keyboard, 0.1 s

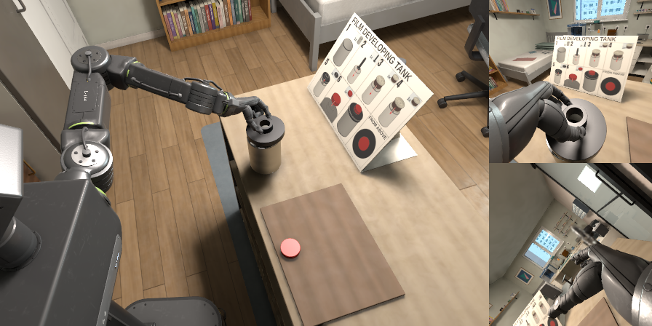R 102 600 99, 26 -14 96, 97 1 -26, 81, tips 13 -10 103, 18 89 104, 3 90 105, -11 90 102, -24 88 86. L -12 699 674, 53 80 -30, -50 0 -87, 26, tips 13 -12 104, 13 -62 105, 5 -38 53, -9 -36 47, -18 -35 43. Base. Camera 887, -8 79 61, 100 10 0

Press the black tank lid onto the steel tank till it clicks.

L> a1 f4 w1 x15
